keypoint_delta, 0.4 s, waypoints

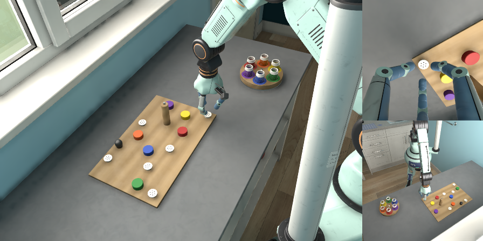R 47 794 827, 0 100 1, -100 0 -2, 38, tips 0 -27 147, 24 14 146, -23 13 146. Base. Camera 854, -5 72 69, 100 6 0

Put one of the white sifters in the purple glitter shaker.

R498512500500500500500500500i500500500m500500500 B500500500
